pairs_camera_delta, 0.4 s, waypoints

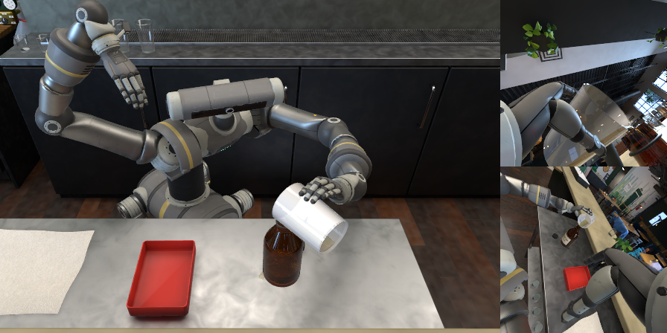R -294 -179 963, 0 78 62, 70 44 -55, 81, tips 13 -10 103, 18 89 104, 3 90 105, -11 90 102, -24 88 86. L 118 88 818, -64 62 -46, 15 68 72, 81, tips 12 11 103, 17 -89 104, 3 -84 106, -11 -83 104, -23 -88 85. Camera 838, 0 -78 -62

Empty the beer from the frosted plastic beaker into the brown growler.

R: position x=+0 y=+0 z=+0 | L: position x=-1 y=-3 z=+1 rotation rx=-1.4 ry=+0.9 rz=-1.2 grip=-10 thumb thumb_x=+0 thumb_y=-28 thumb_z=+4 index index_x=-1 index_y=+9 index_z=+3 middle middle_x=+0 middle_y=+13 middle_z=+0 ring ring_x=+0 ring_y=+4 ring_z=+0 little little_x=+0 little_y=+1 little_z=+0
